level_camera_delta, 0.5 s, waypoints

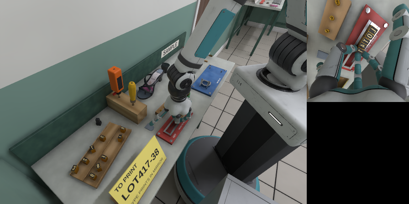R 121 535 437, 10 99 12, 55 5 -84, 11, tips 0 -16 146, 104 -34 136, 11 15 147, -3 4 145, -108 -36 133. Base. Camera 1379, 2 71 71, 100 -4 0

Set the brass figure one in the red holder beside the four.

R501506501500500500489t500502499i500500500m499497498r500501500l499500500 B500500500
